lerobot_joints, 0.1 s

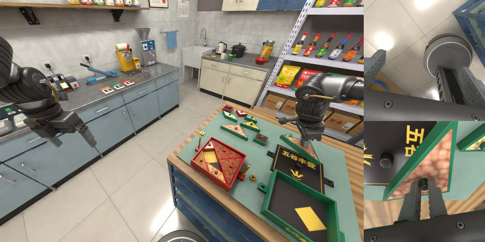R joints 119 48 -138 88 -84 4 50, 493 -572 121, -12 -39 -91, 95 -31 1, 12. L joints 145 52 -127 129 -78 29 159, 394 365 243, 0 0 -100, 0 -100 0, 110. Torso joints 749. Base. Camera 135 1 572, 75 0 -66, 0 -100 0
{"right_j1.pos": 118.8, "right_j2.pos": 48.2, "right_j3.pos": -138.1, "right_j4.pos": 87.6, "right_j5.pos": -83.9, "right_j6.pos": 4.3, "right_j7.pos": 49.6, "right_grip.pos": 11, "left_j1.pos": 144.7, "left_j2.pos": 52.4, "left_j3.pos": -127.2, "left_j4.pos": 129.2, "left_j5.pos": -77.7, "left_j6.pos": 29.4, "left_j7.pos": 159.4, "left_grip.pos": 100, "t1.pos": 748.5, "forward.pos": 0.0, "left.pos": 0.0, "turn_left.pos": 0.0}

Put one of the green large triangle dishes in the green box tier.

{"right_j1.pos": 120.7, "right_j2.pos": 43.8, "right_j3.pos": -141.1, "right_j4.pos": 95.2, "right_j5.pos": -83.8, "right_j6.pos": 13.0, "right_j7.pos": 71.6, "right_grip.pos": 0, "left_j1.pos": 144.8, "left_j2.pos": 52.4, "left_j3.pos": -127.1, "left_j4.pos": 129.3, "left_j5.pos": -77.7, "left_j6.pos": 29.5, "left_j7.pos": 159.4, "left_grip.pos": 100, "t1.pos": 748.1, "forward.pos": 0.0, "left.pos": 0.0, "turn_left.pos": 0.0}
